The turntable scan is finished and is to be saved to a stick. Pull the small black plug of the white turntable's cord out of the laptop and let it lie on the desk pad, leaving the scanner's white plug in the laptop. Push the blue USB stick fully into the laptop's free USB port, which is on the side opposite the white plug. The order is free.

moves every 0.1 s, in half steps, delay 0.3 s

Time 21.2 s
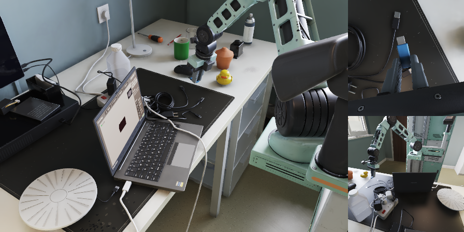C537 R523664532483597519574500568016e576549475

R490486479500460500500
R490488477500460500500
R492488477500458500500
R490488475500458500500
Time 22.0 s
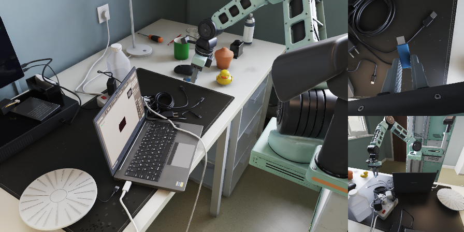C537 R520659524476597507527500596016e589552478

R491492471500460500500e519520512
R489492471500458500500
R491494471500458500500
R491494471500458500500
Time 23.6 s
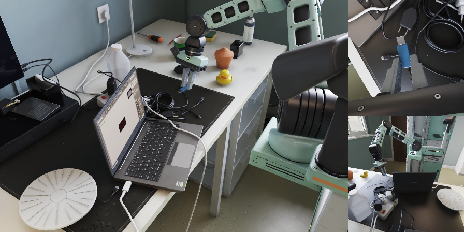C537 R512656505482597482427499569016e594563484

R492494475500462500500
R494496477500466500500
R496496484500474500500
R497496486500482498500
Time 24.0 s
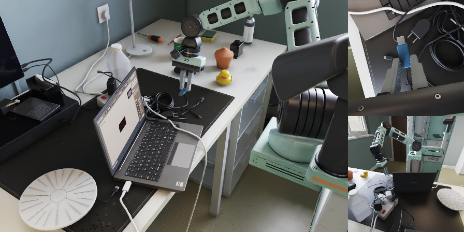C537 R511655499489597478410499543016e592566486

hold
R499498494500496500500
R500498498
hold
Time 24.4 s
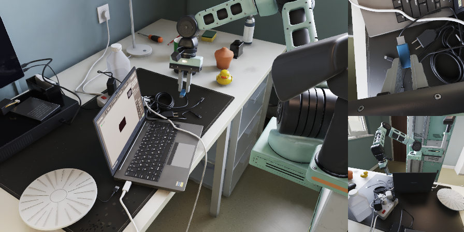C537 R510654497493597476404500527016e590567487

hold
R500512498
R500526498e499518508
R502546500e497530514
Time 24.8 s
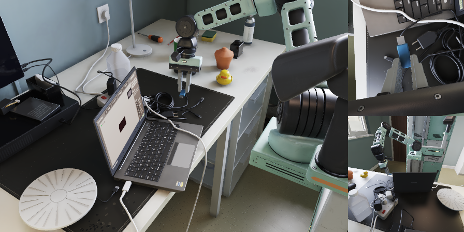C537 R510654496494597476403500524016e589567487

R502558502502502500500e494536516
R502568500
R502566500
R502556500500500500500
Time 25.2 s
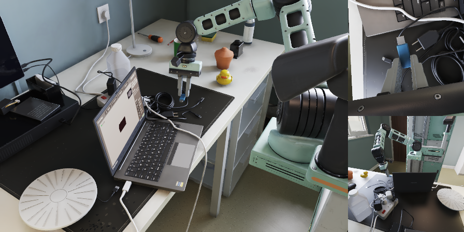C537 R510661496494597475403500524016e589570488

R500546500
R500538496
R499534494
R497522488
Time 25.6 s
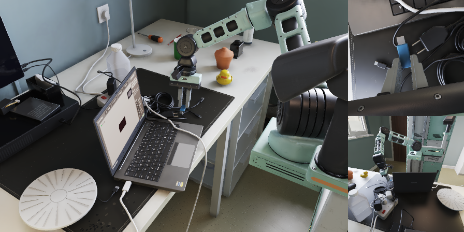C537 R510673497494597476403500525016e587577491

R494510483
R494502479
R494500479e496504502
hold
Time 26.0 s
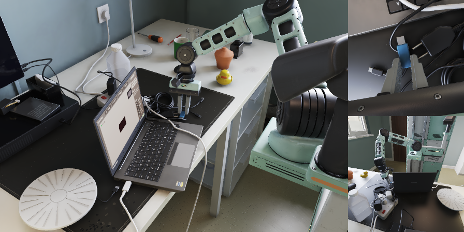C537 R509679496494597476403500525016e586581492

R499498492
hold
hold
hold
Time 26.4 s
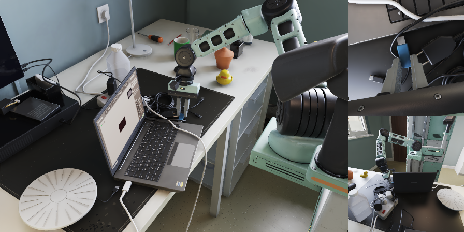C537 R508680493494597476403500525016e585581492

R500498496
R501496494
R499496488
R498498484
R496498484
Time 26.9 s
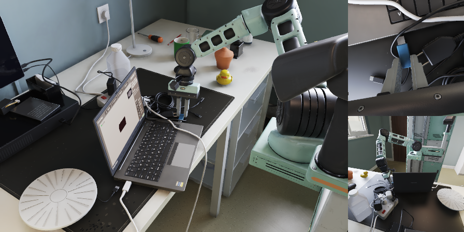C537 R508680492494597476403500525016e585581492

R496498484
R498498484
R498500484
hold
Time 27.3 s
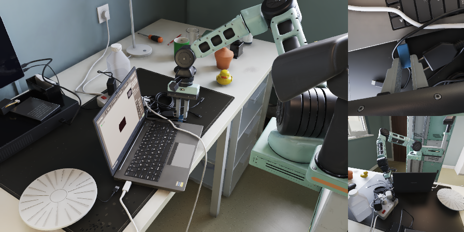C537 R508680490494597476403500525016e584580492

hold
R500496498
R502496502
R502496504
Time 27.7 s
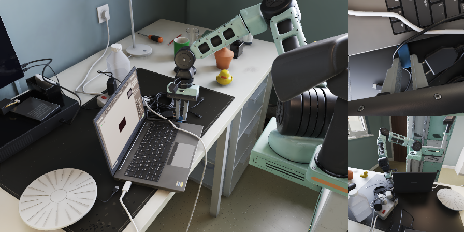C537 R508680489494597476403500525016e584579492

hold
hold
R500498498
hold
hold
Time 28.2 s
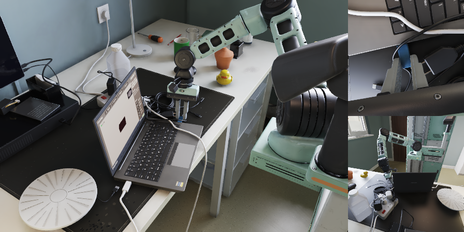C537 R507680489494597476403500524016e584580492

hold
R500498498500500500510
R500498498500500500506
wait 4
R502496498
